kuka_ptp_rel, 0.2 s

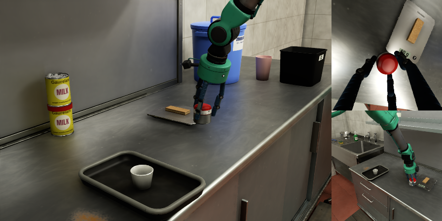R joints -41 31 34 76 -14 22 121, 698 543 73, 29 13 -95, 88 36 32, 65. Torso joints 157. Camera -496 857 482, 94 -15 -31, -16 -99 -1

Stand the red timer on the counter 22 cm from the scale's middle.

PTP_REL {A1 3.33, A2 -2.50, A3 0.93, A4 4.33, A5 4.83, A6 -3.52, A7 -12.29}
GRIP(59.0)
